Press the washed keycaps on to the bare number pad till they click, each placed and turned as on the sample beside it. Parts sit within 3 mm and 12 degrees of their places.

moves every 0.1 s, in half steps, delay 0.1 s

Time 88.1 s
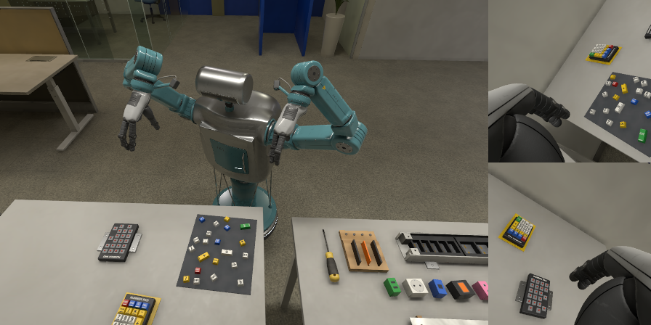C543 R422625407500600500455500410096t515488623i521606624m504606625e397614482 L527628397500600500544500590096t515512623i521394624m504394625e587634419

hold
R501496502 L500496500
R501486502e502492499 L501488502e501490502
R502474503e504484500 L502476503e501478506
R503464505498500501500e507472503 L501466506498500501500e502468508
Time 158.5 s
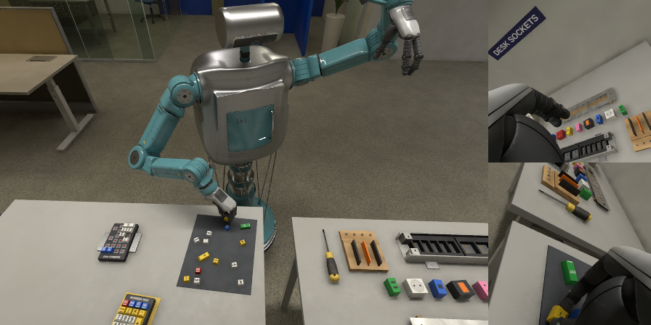C543 R483700386500600500584500446003t515534624i516559625m507544569e402672433 L605576431500600500465500594096t515512623i521394624m504394625e623583491

R437474482500548500500m500500497
R424482479500556500500
R413486476500566500500m500500497
R403486472500574500500
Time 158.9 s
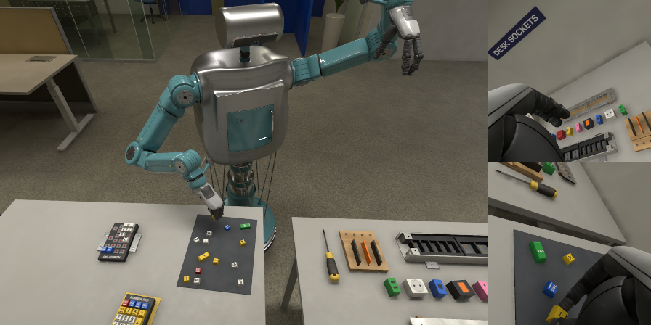C543 R472695383500600500564500423003t515533624i516558625m507544566e397670437 L605576431500600500465500594096t515512623i521394624m504394625e623583491

R396488467501580502500
R389490467501584502500i501490497m500501498
R383492466499588503500
R381494467499592503500
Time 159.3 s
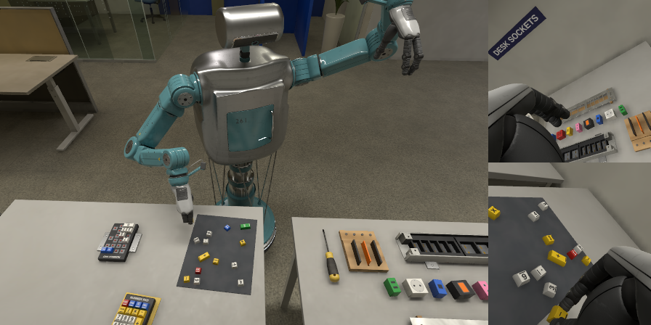C543 R450692377500600500512500401003t515533624i516559625m507544563e395671445 L605576431500600500465500594096t515512623i521394624m504394625e623583491

R380494465498592501500
R380496465500592500500
R383500466501590502500
R389502467501586502500
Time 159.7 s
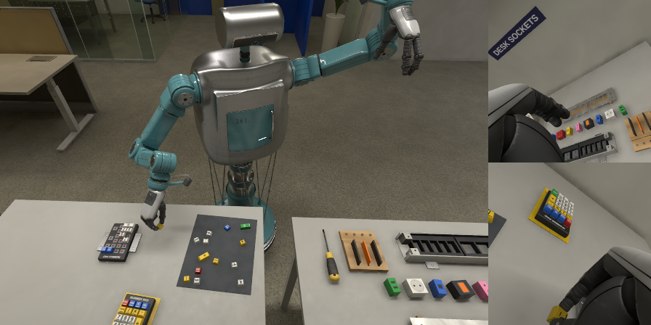C543 R424690370501600500447500415004t515533624i516559625m507545562e398674445 L605576431500600500465500594096t515512623i521394624m504394625e623583491

R402504470501576502500
R416504474499566503500
R422504475499560503500e565520456
R422506475501560502500e584524449
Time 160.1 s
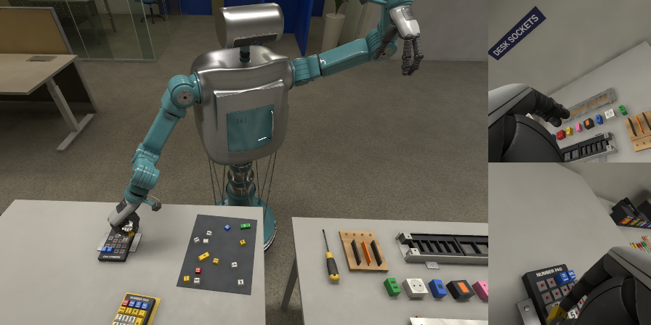C543 R403691364500600500410500457004t515533624i516559625m507545562e402674437 L605576431500600500465500594096t515512623i521394624m504394625e623583491

R431512479503556501500e564506447
R439512481501548502500e529490455
R456512485499534503500
R479506492499516503500
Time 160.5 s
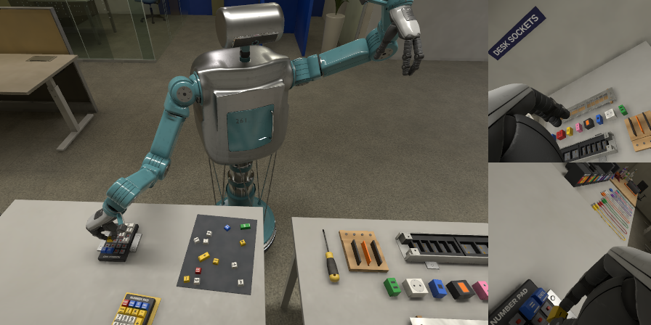C543 R387693359500600500400500496004t515533624i516559625m507545562e415676426 L605576430500600500465500594096t515512623i521394624m504394625e623583491

hold
R500500500500500500500
R500500500
R502504499t502515495i503486495m500500501
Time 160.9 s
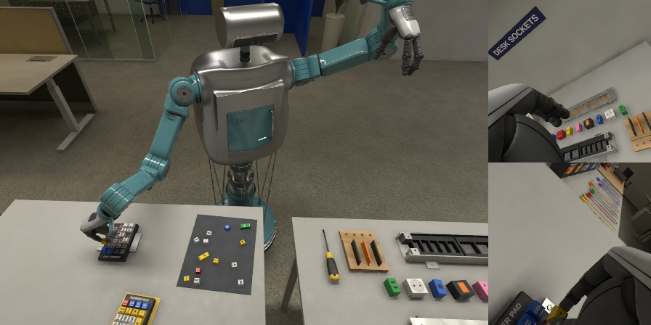C543 R385693358499600500400499504004t515533624i516559625m507545562e415675424 L605576431500600500465500594096t515512623i521394624m504394625e623583491

R501514497500502500500t502517494i503484494
R499520498t502518494i503483493
R500518500i502482493
R500514500
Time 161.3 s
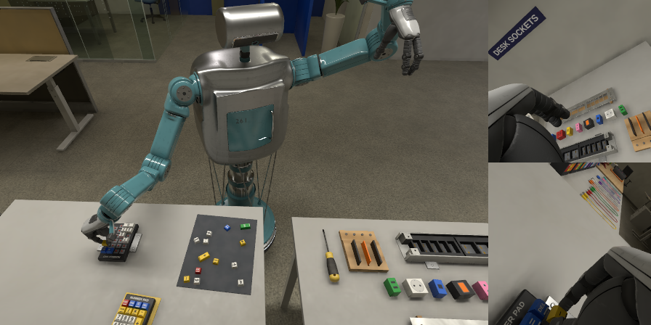C543 R384696358500600500400500505003t515534624i516558625m507545563e416675425 L605576431500600500465500594096t515512623i521394624m504394625e623583491

R500512500
R500514500
R500518500
R500520500
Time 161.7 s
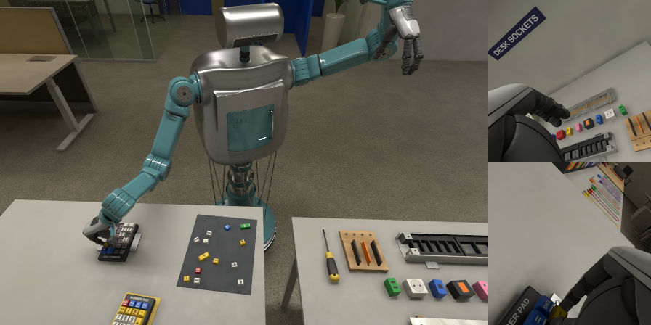C543 R385699358500600500400500505003t515534624i516558625m507545563e416676425 L605576431500600500465500594096t515512623i521394624m504394625e623583491

R500526500
R500530500
hold
hold
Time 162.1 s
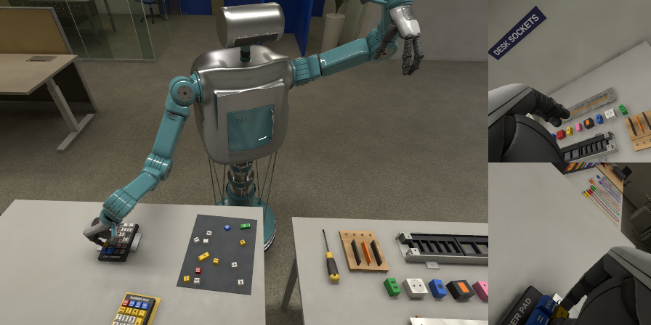C543 R384699358499600499400499505003t515534624i516558625m507545563e417676426 L605576431499600500465500594096t515512623i521394624m504394625e623583491

R500512500
R501498502t501513496i502486495
R500492500t501505499i501495499
R500488500t500499500i500501500
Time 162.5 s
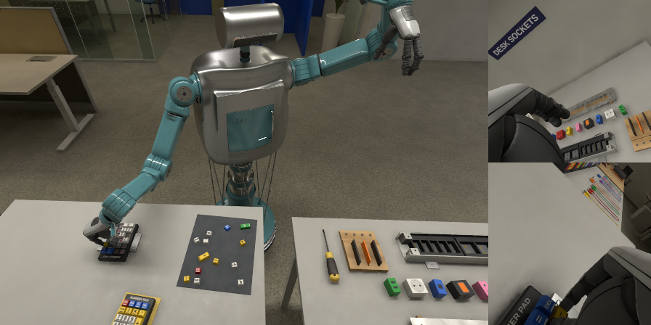C543 R384699358500600500400500505003t515534624i516558625m507545563e417676425 L604576430500600500465500594096t515512623i521394624m504394625e623583491

R500474500t500499500i500501500
R504464500498498501500t500498500i500502500
R524470493500490500500t500496500i499505500m500499503
R544482485500482500500m500498504
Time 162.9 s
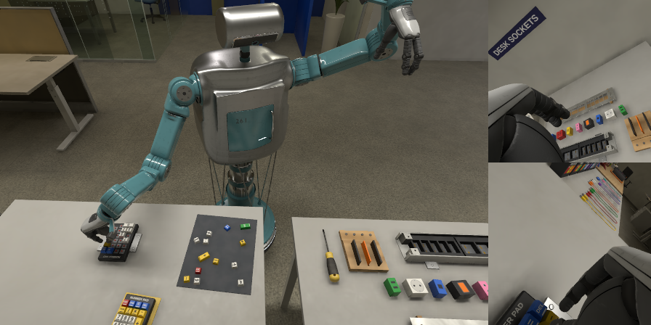C543 R385693358499600500400499503006t515532624i516560625m507545563e416675424 L605576431500600500465500594096t515512623i521394624m504394625e623583491

R565490479500474500500m500497505
R578494478500468500500i500502500m499500506
R591496477500464500500i500501500
R602496480502458499500m500501504e523508500
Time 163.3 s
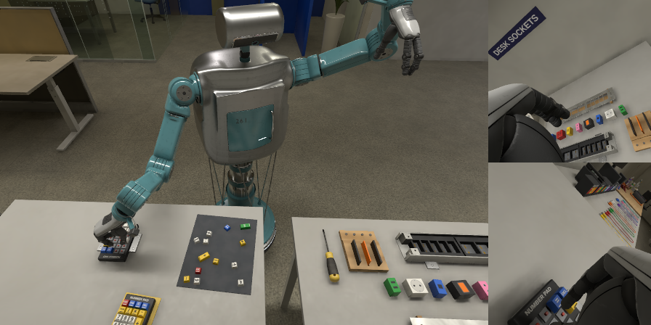C543 R400691353499600500401499483009t515529624i515565625m506543570e419676423 L605576431500600500465500594096t515512623i521394624m504394625e623583491

R612496483502454499500e524508502
R619498488499450498500m500500502e528510504
R626502496499446498500m500500502e530514507
R630504505502444499500e530514510
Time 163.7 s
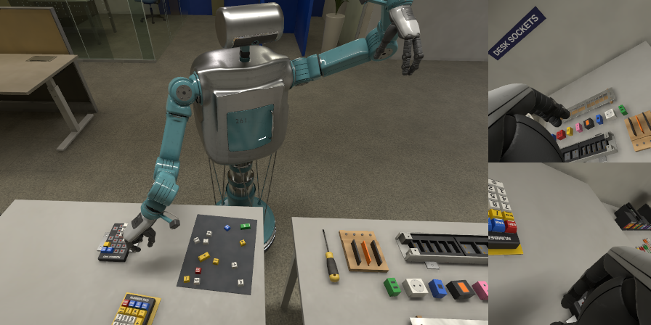C543 R428691350499600500416499446010t515529624i515565625m506543574e427679424 L605576431500600500465500594096t515512623i521394624m504394625e623583491

R630504514502442499500e529514513
R631504523499442498500e527514514
R630508533499442498500e525514518
R625510541502442499500
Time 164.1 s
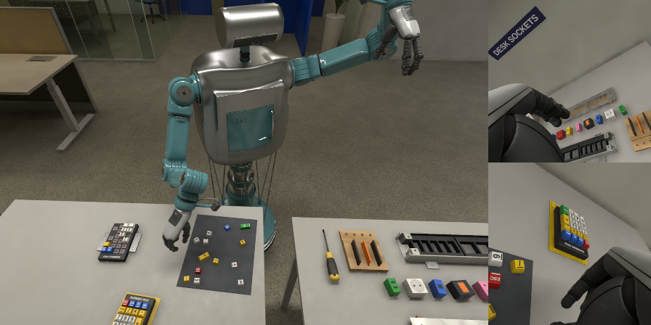C543 R452691354499600499442499419010t515529624i515565625m507543574e431681426 L605576431500600500465500594096t515512623i521394624m504394625e623583491

R616512549502444499500
R609512553502448499500
R600512556501452497500
R591514557501456497500
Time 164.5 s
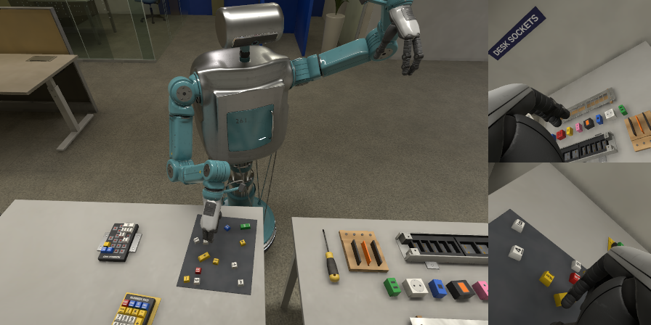C543 R480694366499600500483500402010t515529624i515565625m507543574e437684431 L605576431500600500465500594096t515512623i521394624m504394625e623583491

R580514554500462500500
R569512552500466500500e507506512
R556514546502472499500
R543514537502478499500
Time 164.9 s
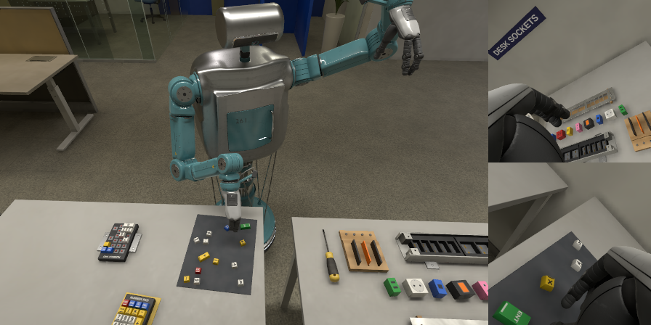C543 R493697376499600499506499400010t515529624i515565625m507543574e439686434 L605576431500600500465500594096t515512623i521394624m504394625e623583491

R525508522502486499500
hold
R500500500500500500500
hold
hold
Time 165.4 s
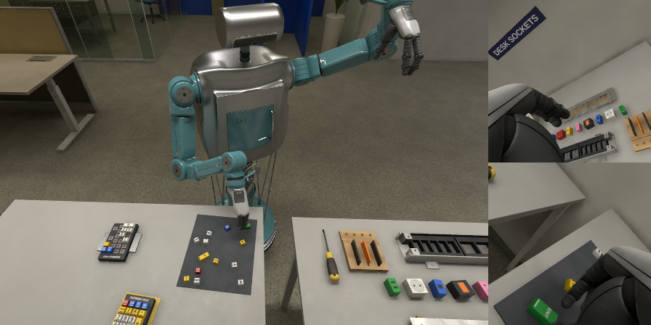C543 R498698380499600500514500401010t515529624i515565625m507543574e440686436 L604576431500600500465500594096t515512623i521394624m504394625e623583491

R510508497
R520516495e504496491
R516520495e498496492
R505520497e491500501
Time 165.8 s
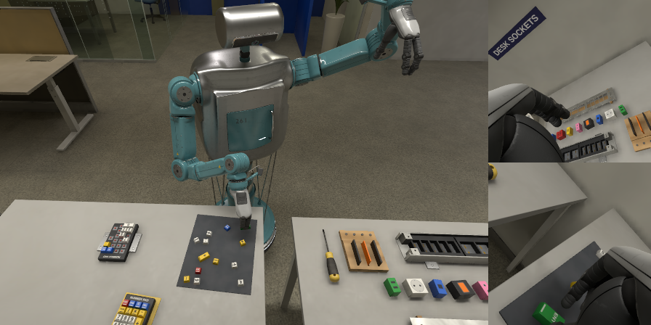C543 R501700379499600500514500401010t515529624i515565625m507543574e441686435 L605576431500600500465500594096t515512623i521394624m504394625e623583491

R500518500
R501514502t500502500i500497500
Rt500504500i500495500
R500502500i500495500
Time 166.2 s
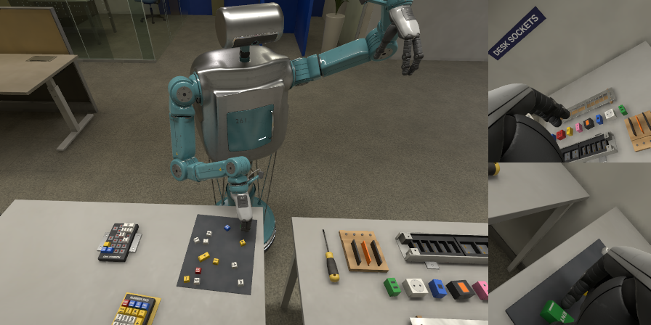C543 R501704379499600500514500401007t515531624i515562626m507543574e440686436 L605576431500600500465500594096t515512623i521394624m504394625e623583491

Rt500503500i501495500
Rt500499500i500498499
Rt501504499i501495498m500500499
Rt501509497i501491497m500500497
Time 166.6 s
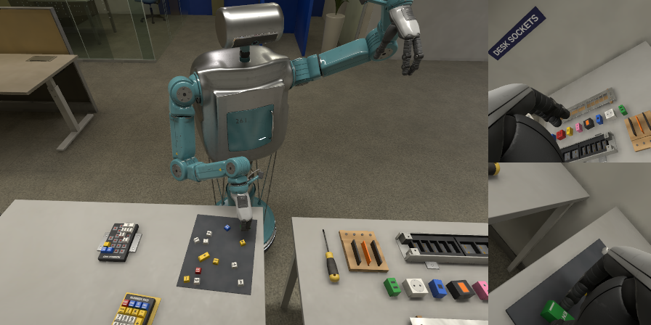C543 R501704379499600500514500401005t515531624i516560625m507543574e439686436 L605576431500600500465500594096t515512623i521394624m504394625e623583491

Rt501512497i502490497
R500498500t501511497m500500497
R500486500t501511497i502490497m500500497
R498472497500498500500m500500497
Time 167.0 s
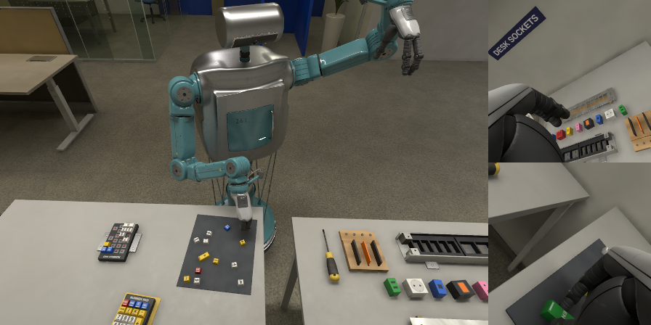C543 R501703379499600500514500401003t515533624i516559625m507543570e440686435 L605576431500600500465500594096t515512623i521394624m504394625e623583491

R481464488500492500500m500500497
R460466477500486500500
R441476465500480500500m500500497
R428484459500476500500
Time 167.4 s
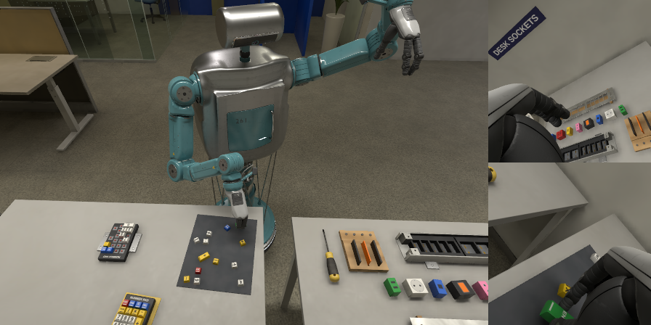C543 R493696375499600500523500403003t515533624i516559625m507544567e434684431 L605576431500600500465500594096t515512623i521394624m504394625e623583491

R416488458500472500500m500500497
R406488457502468499500
R395488459502462499500
R387488461500460500500m500501498
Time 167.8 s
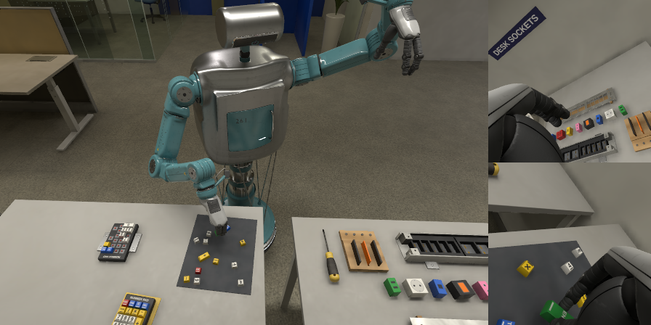C543 R474693366499600500546501411003t515533624i516559625m507544564e414677430 L605576431500600500465500594096t515512623i521394624m504394625e623583491

R380490468500458500500
R374492474500456500500
R369492484500454500500
R367492492502454499500e435448523
